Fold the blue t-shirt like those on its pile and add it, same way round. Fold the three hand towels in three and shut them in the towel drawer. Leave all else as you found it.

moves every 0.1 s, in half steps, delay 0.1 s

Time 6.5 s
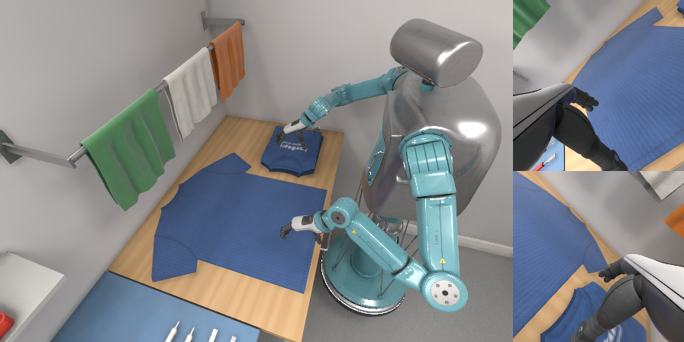C544 R529689484500600500404500529096t515488623i521606624m504606625e593659536 L528699373500600500596500471096t515512623i521394624m504394625e602670318

hold
E510492
E536472
E569445
E598422
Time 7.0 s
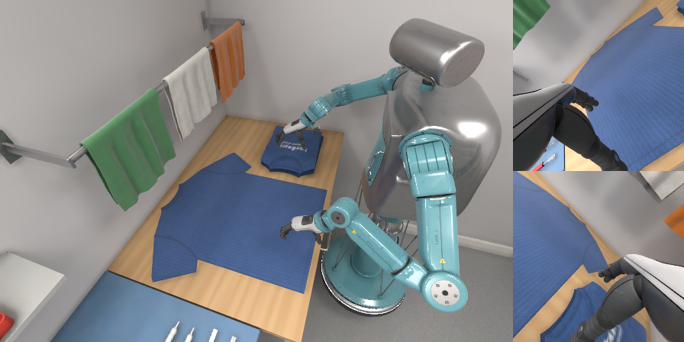C544 R529689484500600500404500529096t515488623i521606624m504606625e593659536 L528699373500600500596500471096t515512623i521394624m504394625e602670318

E612411
E607415
E583434
E549461
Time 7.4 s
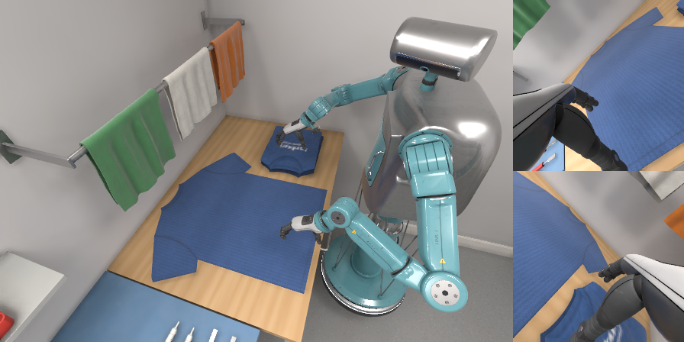C544 R529689484500600500404500529096t515488623i521606624m504606625e593659536 L528699373500600500596500471096t515512623i521394624m504394625e602670318

hold
hold
hold
hold
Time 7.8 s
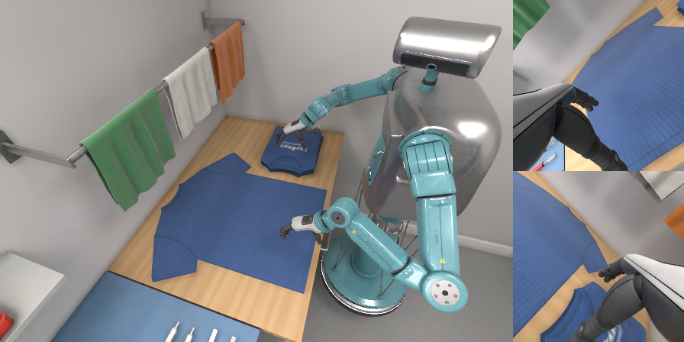C544 R529689484500600500404500529096t515488623i521606624m504606625e593659536 L528699373500600500596500471096t515512623i521394624m504394625e602670318

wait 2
E497500
E481500
E454499
E422497
E392496
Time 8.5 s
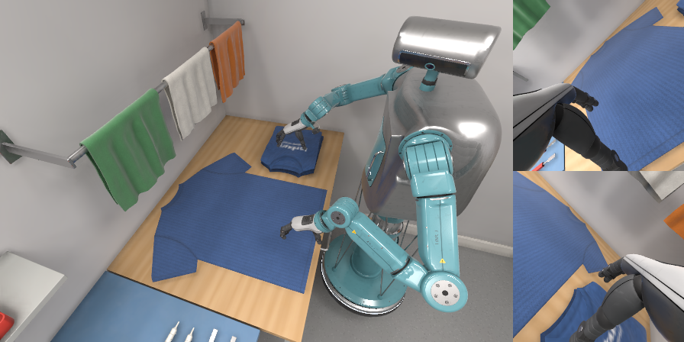C544 R529689484500600500404500529096t515488623i521606624m504606625e593659536 L528699373500600500596500471096t515512623i521394624m504394625e602670318

E369495
E355494
E351494
E358494
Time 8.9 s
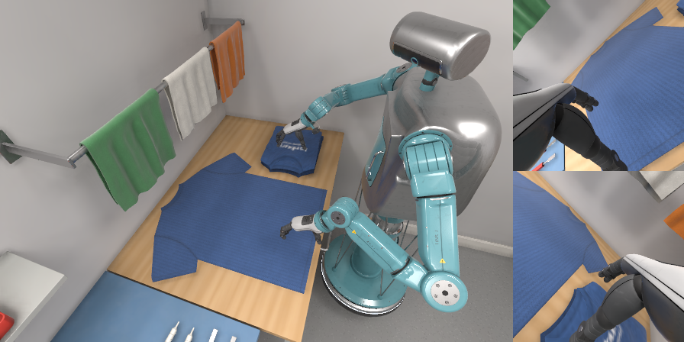C544 R529689484500600500404500529096t515488623i521606624m504606625e593659536 L528699373500600500596500471096t515512623i521394624m504394625e602670318

E376495
E402496
E435498
hold
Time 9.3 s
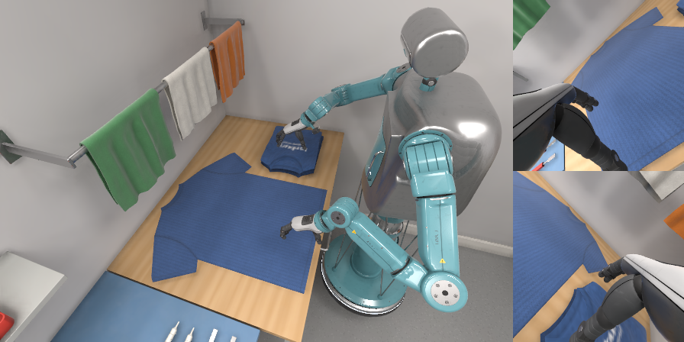C544 R529689484500600500404500529096t515488623i521606624m504606625e593659536 L528699373500600500596500471096t515512623i521394624m504394625e602670318

hold
hold
hold
hold
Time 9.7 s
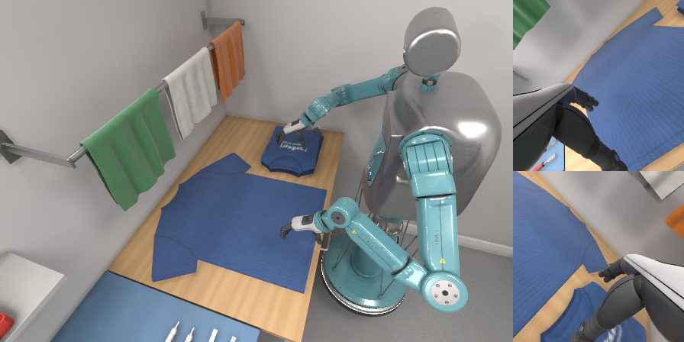C544 R529689484500600500404500529096t515488623i521606624m504606625e593659536 L528699373500600500596500471096t515512623i521394624m504394625e602670318

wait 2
E493500
E472501
E442502
E410504
E382505
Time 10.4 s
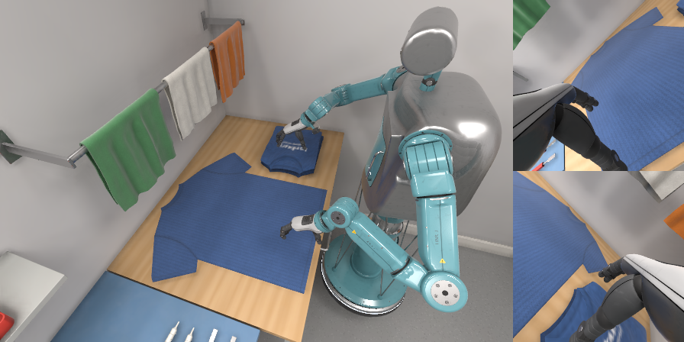C544 R529689484500600500404500529096t515488623i521606624m504606625e593659536 L528699373500600500596500471096t515512623i521394624m504394625e602670318

E363506
E355506
E359506
E374505
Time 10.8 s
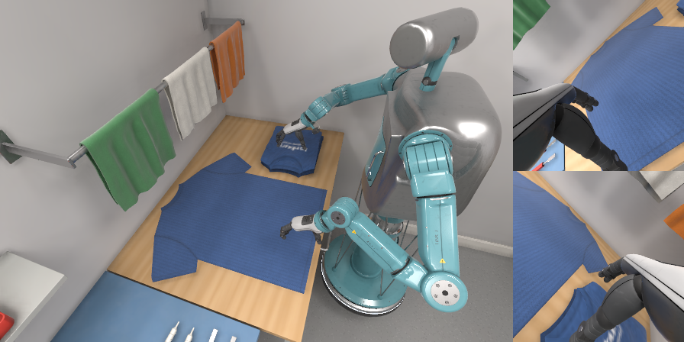C544 R529689484500600500404500529096t515488623i521606624m504606625e593659536 L528699373500600500596500471096t515512623i521394624m504394625e602670318

E399504
E433503
hold
hold
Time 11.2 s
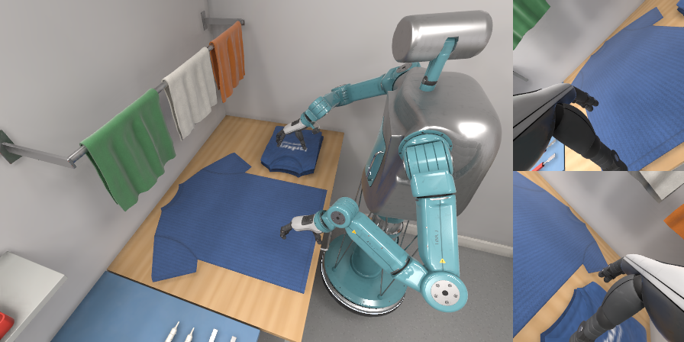C544 R529689484500600500404500529096t515488623i521606624m504606625e593659536 L528699373500600500596500471096t515512623i521394624m504394625e602670318

hold
hold
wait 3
E506502
E526508
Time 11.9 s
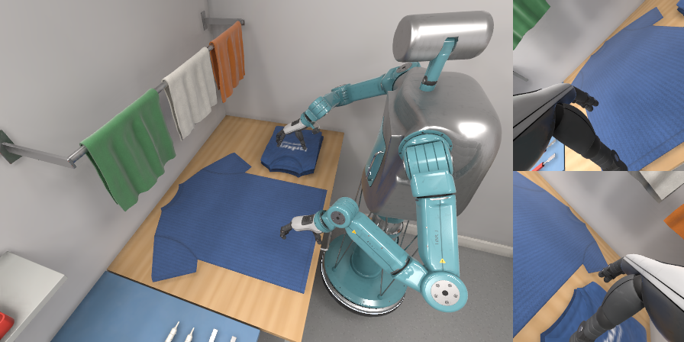C544 R529689484500600500404500529096t515488623i521606624m504606625e593659536 L528699373500600500596500471096t515512623i521394624m504394625e602670318

E555517
E588527
E616535
E636542
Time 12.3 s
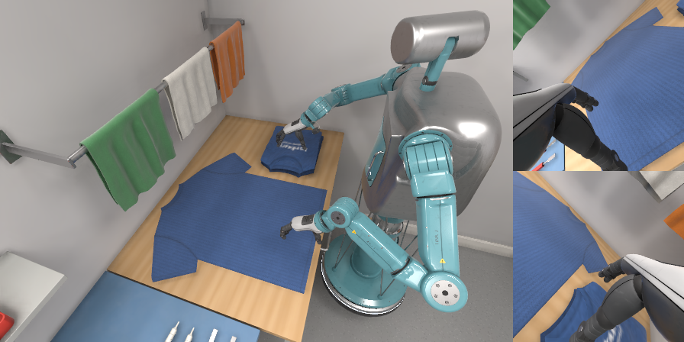C544 R529689484500600500404500529096t515488623i521606624m504606625e593659536 L528699373500600500596500471096t515512623i521394624m504394625e602670318

E647545
E647545
E637542
E617536
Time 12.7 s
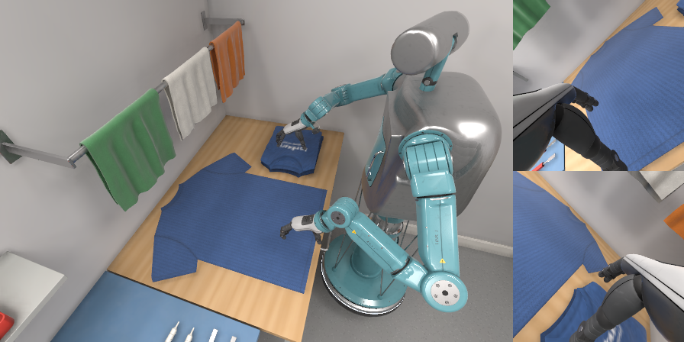C544 R529689484500600500404500529096t515488623i521606624m504606625e593659536 L528699373500600500596500471096t515512623i521394624m504394625e602670318

E589528
E555517
hold
hold
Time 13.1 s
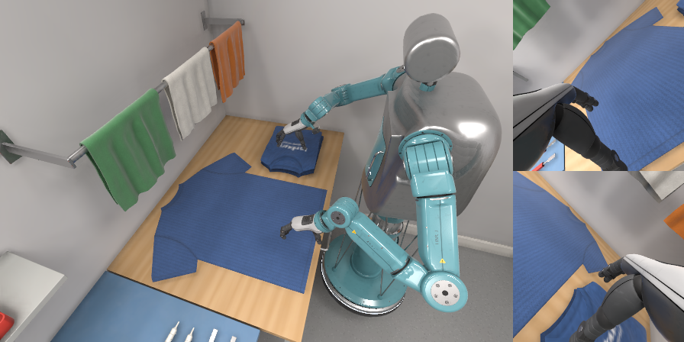C544 R529689484500600500404500529096t515488623i521606624m504606625e593659536 L528699373500600500596500471096t515512623i521394624m504394625e602670318

hold
hold
hold
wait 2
B500501506
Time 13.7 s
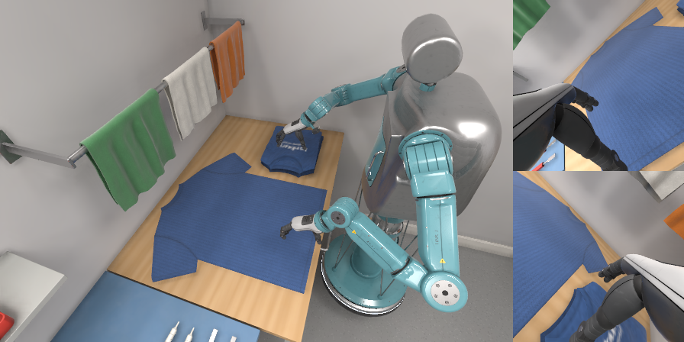C544 R529689484500600500404500529096t515488623i521606624m504606625e593659536 L528699373500600500596500471096t515512623i521394624m504394625e602670318

B501503518
B502506532
B502509544
B502511555
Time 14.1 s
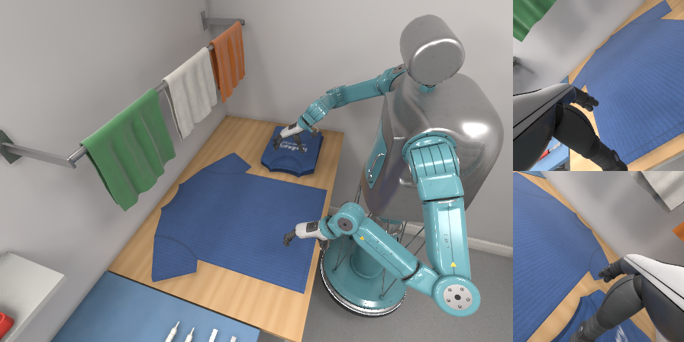C544 R523689473500600500402500521096t515488623i521606624m504606625e582659530 L532699362500600500598500479096t515512623i521394624m504394625e611670313

B503512564
B503513569
B503514571
B503514570
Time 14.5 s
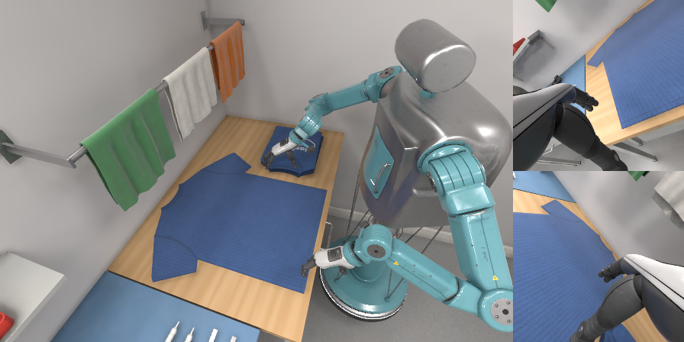C544 R513689443500600500400500500096t515488623i521606624m504606625e559659512 L545699337500600500600500500096t515512623i521394624m504394625e633670306

B503513566
B503511559
B502509549
B502507537
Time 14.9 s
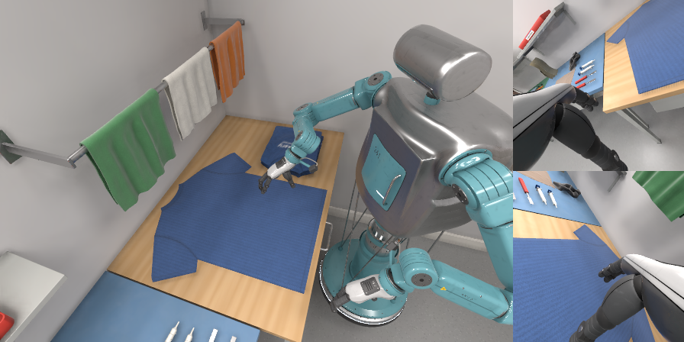C544 R510689416500600500402500481096t515488623i521606624m504606625e542659492 L561699317500600500598500519096t515512623i521394624m504394625e653670304

B501505524
B500502511
hold
hold
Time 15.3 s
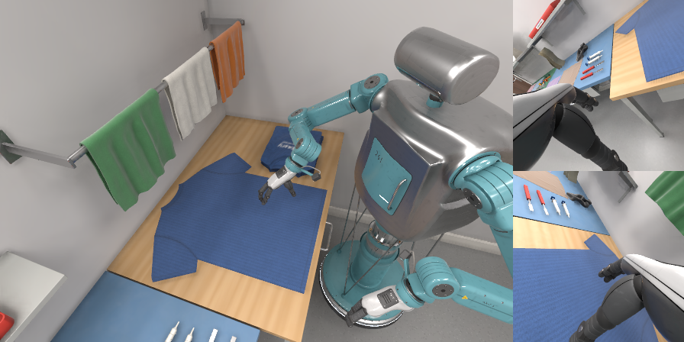C544 R510689410500600500403500477096t515488623i521606624m504606625e539659487 L566699313500600500597500523096t515512623i521394624m504394625e658670304

hold
hold
hold
hold
R498500510t500505501i500495501m500495500 L485502513500506500500t500496501i500505501m500505500
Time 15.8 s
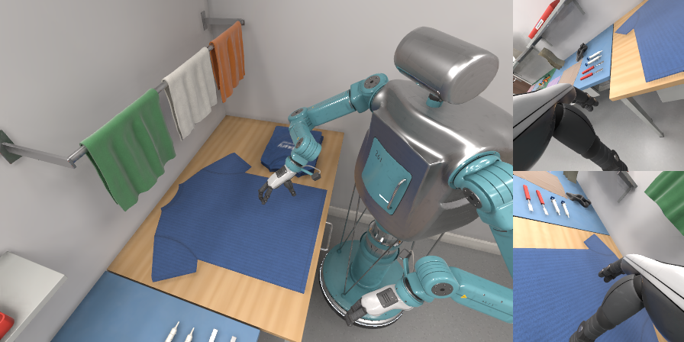C544 R510689410500600500403500477096t515488623i521606624m504606625e539659487 L565699313500600500597500523096t515512623i521394624m504394625e658670304

R495502519t500510501i500490501m500489500 L470504524500512500500t500490501i500510501m500511500
R492502525500498500500t500511501i500488501m500488500 L460504529500514500500t500489501i500512501m500512500
R491502527t500513500i500488500m500488500 L457504535500516500500t500487500i500512500m500512500
R493502529500498500500t500512500i500489500m500488500 L456506539500518500500t500488500i500511500m500512500
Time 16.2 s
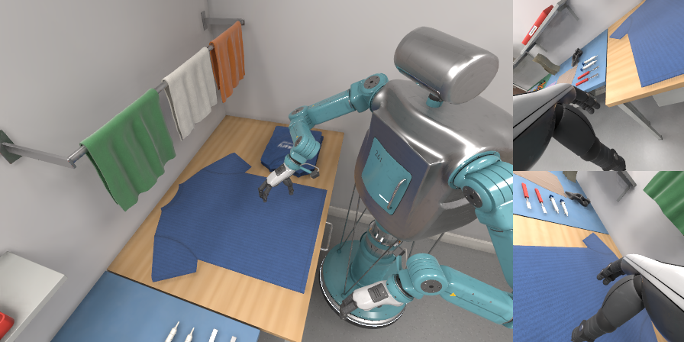C544 R509689414500600500403500476081t515498624i521594626m504595625e540658492 L559700318500600500599500515081t515502624i521406626m504405625e648672301

R492502531t500512500i500489500m500488500 L455506543500520500500t500488500i500511500m500512500
R492504535500498500500t500502500i500499500m500499500 L452506546502520500500t500498500i500500499m500501500
R489504536t500512500i500494500m500497500 L451506550501522502500t500489500i500506500m500503500
R489502538500498500500t500501500i500498500m500497500 L452506554500524502500t500499500i500502500m500502500
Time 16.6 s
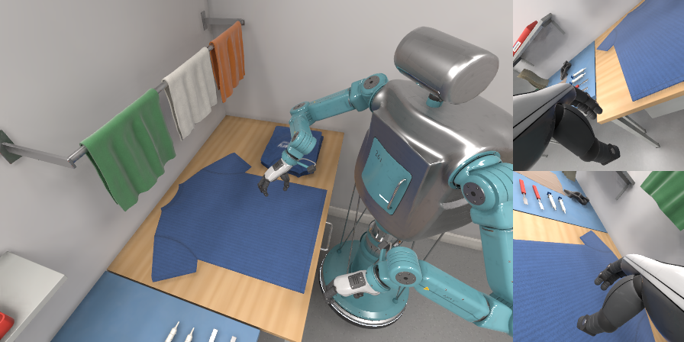C544 R507690420500600500403500475059t515510624i521584626m504584625e542657497 L550701326501600500600499502060t515491624i521416625m504416625e638675301

R490502541500498500500t500504500i500496500m500495500 L453506559500524500500t500496500i500506500m500505500
R490504543500498500500t500501500i500498500m500499500 L454506561502526500500t500499500i500502500m500501500
R487504544500498500500t501516498i500490499m500496499 L458506564502526500500t501484498i500510499m500505499
R487504544500498500500t500501500i500499500m500498500 L463506567500528502500t500499500i500501500m500502500
